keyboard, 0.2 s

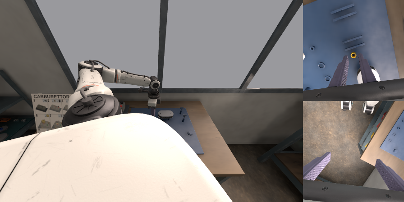R 347 164 46, 0 100 0, -34 0 94, 128. L 11 527 510, 0 100 0, 16 0 99, 28. Base. Head 70 38. Camera 587, 0 61 79, 100 0 0

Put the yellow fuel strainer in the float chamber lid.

L> f10
